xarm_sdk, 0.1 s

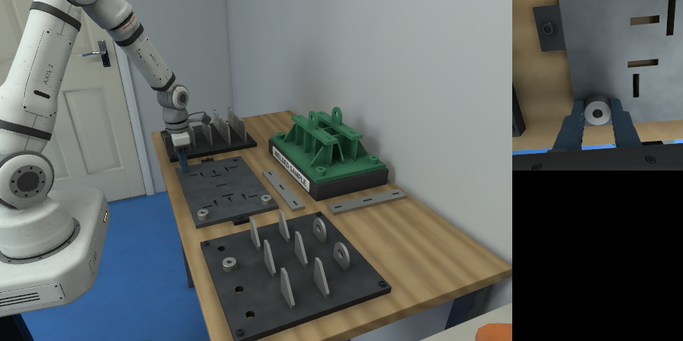R 382 307 13, 0 0 -100, 14 -99 0, 27. Base. Camera 407 -709 527, 17 86 -48, 98 -22 -3
arm.set_servo_cartesian([381.8, 307.0, 12.7, -179.8, -0.2, 7.9])
arm.set_gripper_position(210)
base.move(0.0, 0.0, 0.0)

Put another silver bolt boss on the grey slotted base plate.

arm.set_servo_cartesian([381.9, 307.1, 12.5, -179.8, -0.2, 7.9])
arm.set_gripper_position(0)
